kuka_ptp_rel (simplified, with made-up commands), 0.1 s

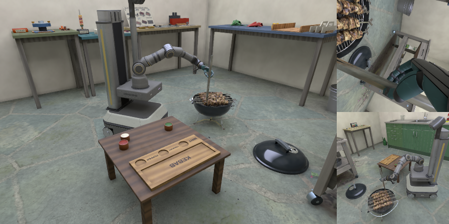R joints -28 58 35 68 -102 77 43, 562 294 502, 38 -77 -52, 89 45 0, 12, tips 12 26 104, 18 50 105, 4 51 105. Torso joints 84. Base. Camera 891 -1418 1019, -34 83 -44, 93 38 -1

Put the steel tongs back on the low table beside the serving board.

PTP_REL {A1 0.18, A2 0.45, A3 0.42, A4 -0.03, A5 -0.53, A6 0.22, A7 0.20}
GRIP(0.1)
